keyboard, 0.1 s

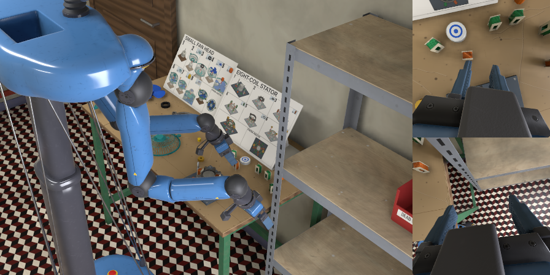R 182 1289 1361, 39 87 31, 61 0 -79, 94. L 104 1323 1737, 48 87 12, 24 0 -97, 34. Base. Camera 1403, 0 57 82, 100 0 0

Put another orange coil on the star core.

L> d4 f2 w9 q4
